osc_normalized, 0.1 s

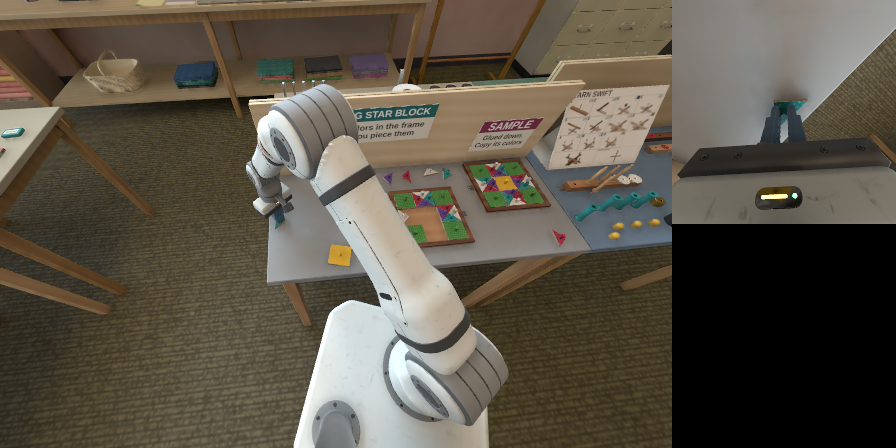R 404 475 22, 0 0 -100, -89 45 0, 9. Base. Camera -9 168 736, 52 14 -84, 25 -97 0

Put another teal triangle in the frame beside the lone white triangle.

[0.001, -0.003, 0.065, 0.000, 0.000, 0.000, 1.00, 0.000, 0.000, 0.000]
